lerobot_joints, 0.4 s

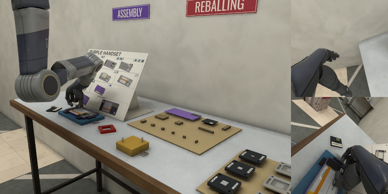R joints -71 -8 66 96 42 -81 -71, 358 -107 23, -1 0 -100, 26 97 0, 15, tips 17 26 107, 17 68 108, 7 44 73, -10 41 63, -22 40 57. L joints 61 91 -54 101 75 -96 35, 493 279 445, 0 0 -100, -100 0 0, 96, tips 15 12 123, 21 -106 124, 4 -106 125, -13 -107 122, -28 -104 102. Torso joints 670. Base. Camera -424 -785 335, 89 38 -25, 40 -92 1
{"right_j1.pos": -70.9, "right_j2.pos": -8.0, "right_j3.pos": 66.4, "right_j4.pos": 96.4, "right_j5.pos": 42.4, "right_j6.pos": -81.2, "right_j7.pos": -71.5, "right_grip.pos": 15, "right_thumb_x.pos": 16.7, "right_thumb_y.pos": 26.1, "right_thumb_z.pos": 106.9, "right_index_x.pos": 17.1, "right_index_y.pos": 67.8, "right_index_z.pos": 108.2, "right_middle_x.pos": 6.5, "right_middle_y.pos": 43.6, "right_middle_z.pos": 72.7, "right_ring_x.pos": -10.1, "right_ring_y.pos": 41.2, "right_ring_z.pos": 63.2, "right_little_x.pos": -21.9, "right_little_y.pos": 40.3, "right_little_z.pos": 56.8, "left_j1.pos": 60.6, "left_j2.pos": 91.1, "left_j3.pos": -53.8, "left_j4.pos": 101.2, "left_j5.pos": 74.7, "left_j6.pos": -96.1, "left_j7.pos": 34.9, "left_grip.pos": 100, "left_thumb_x.pos": 15.1, "left_thumb_y.pos": 12.0, "left_thumb_z.pos": 123.1, "left_index_x.pos": 21.1, "left_index_y.pos": -105.7, "left_index_z.pos": 124.2, "left_middle_x.pos": 4.0, "left_middle_y.pos": -106.2, "left_middle_z.pos": 125.3, "left_ring_x.pos": -12.5, "left_ring_y.pos": -106.9, "left_ring_z.pos": 121.5, "left_little_x.pos": -28.1, "left_little_y.pos": -104.4, "left_little_z.pos": 102.2, "t1.pos": 669.5, "forward.pos": 0.0, "left.pos": 0.0, "turn_left.pos": 0.0}

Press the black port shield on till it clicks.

{"right_j1.pos": -52.4, "right_j2.pos": 16.5, "right_j3.pos": 70.5, "right_j4.pos": 88.0, "right_j5.pos": 21.9, "right_j6.pos": -102.0, "right_j7.pos": -84.9, "right_grip.pos": 7, "right_thumb_x.pos": 17.7, "right_thumb_y.pos": 31.1, "right_thumb_z.pos": 106.9, "right_index_x.pos": 18.1, "right_index_y.pos": 61.8, "right_index_z.pos": 108.2, "right_middle_x.pos": 6.6, "right_middle_y.pos": 43.9, "right_middle_z.pos": 74.0, "right_ring_x.pos": -10.0, "right_ring_y.pos": 40.7, "right_ring_z.pos": 65.6, "right_little_x.pos": -21.3, "right_little_y.pos": 39.8, "right_little_z.pos": 59.0, "left_j1.pos": 60.5, "left_j2.pos": 91.1, "left_j3.pos": -53.9, "left_j4.pos": 101.2, "left_j5.pos": 74.6, "left_j6.pos": -96.1, "left_j7.pos": 35.0, "left_grip.pos": 100, "left_thumb_x.pos": 15.1, "left_thumb_y.pos": 12.0, "left_thumb_z.pos": 123.1, "left_index_x.pos": 21.1, "left_index_y.pos": -105.7, "left_index_z.pos": 124.2, "left_middle_x.pos": 4.0, "left_middle_y.pos": -106.2, "left_middle_z.pos": 125.3, "left_ring_x.pos": -12.5, "left_ring_y.pos": -106.9, "left_ring_z.pos": 121.5, "left_little_x.pos": -28.1, "left_little_y.pos": -104.4, "left_little_z.pos": 102.2, "t1.pos": 669.7, "forward.pos": 0.0, "left.pos": 0.0, "turn_left.pos": 0.0}
